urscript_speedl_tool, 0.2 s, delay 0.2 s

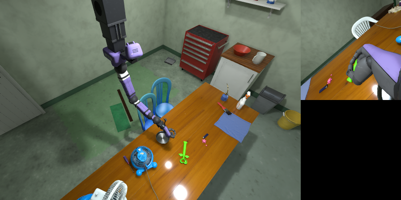R 246 1283 653, 93 38 2, -3 14 -99, 0, tips 18 40 104, 20 53 103, 6 34 78, -8 29 71, -17 31 63. Base. Camera 2238, 0 76 65, 100 0 0

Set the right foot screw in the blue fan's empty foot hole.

speedl(in_tool([0.000, 0.000, 0.000, 0.00, 0.00, 0.00]), a=5)
rq_move(254)
set_thumb([0.000, 0.000, 0.000])
set_index([0.000, 0.000, 0.000])
set_middle([0.000, 0.000, 0.000])
set_ring([0.000, 0.000, 0.000])
set_little([0.000, 0.000, 0.000])
set_base([-0.002, -0.253, 0.00])
